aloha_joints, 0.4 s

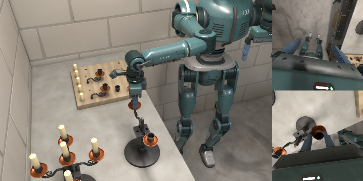R joints 97 -7 93 84 81 88 17, 439 -502 1089, -4 -1 -100, -100 5 4, 39. L joints 117 12 -89 85 -64 99 -105, 417 -4 1257, 0 0 -100, 0 -100 0, 110. Torso joints 493. Base. Camera 1214 -563 1780, -77 7 -63, 10 99 -2
[2.046, 0.218, -1.547, 1.484, -1.116, 1.729, -1.832, 1.00, 1.687, -0.117, 1.628, 1.458, 1.408, 1.539, 0.289, 0.35, 0.493, 0.000, 0.000, 0.000]

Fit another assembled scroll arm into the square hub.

[2.046, 0.217, -1.547, 1.483, -1.116, 1.729, -1.831, 1.00, 1.730, -0.108, 1.571, 1.504, 1.365, 1.584, 0.385, 0.35, 0.493, 0.000, 0.000, 0.000]
